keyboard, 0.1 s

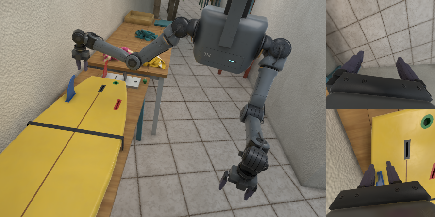R -442 670 1194, 0 100 0, 100 0 -9, 34. L 389 734 440, 0 100 0, 94 0 -34, 94. Base. Camera 855, 8 61 79, 99 -13 0

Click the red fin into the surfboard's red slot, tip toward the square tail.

R> d6 f2 w23
